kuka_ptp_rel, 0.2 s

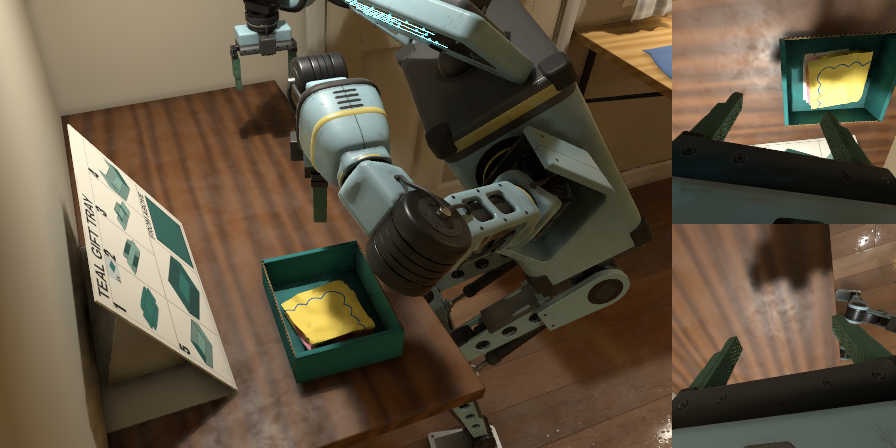R joints 144 52 -87 105 105 -103 -49, 500 -269 162, 0 0 -100, -97 -25 0, 109. L joints 152 45 -87 119 117 -100 74, 413 181 187, -1 1 -100, 5 100 1, 94. Torso joints 262. Base. Camera 473 998 823, -8 -76 -65, -100 9 2

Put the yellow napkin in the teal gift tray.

R: PTP_REL {A1 -0.13, A2 -0.03, A3 -0.08, A4 -0.05, A5 -0.09, A6 0.10, A7 -0.05}
L: PTP_REL {A1 -0.67, A2 -5.07, A3 0.35, A4 -2.36, A5 -0.26, A6 1.16, A7 -0.99}
L: GRIP(99.0)
SET_torso({t1 0.8})
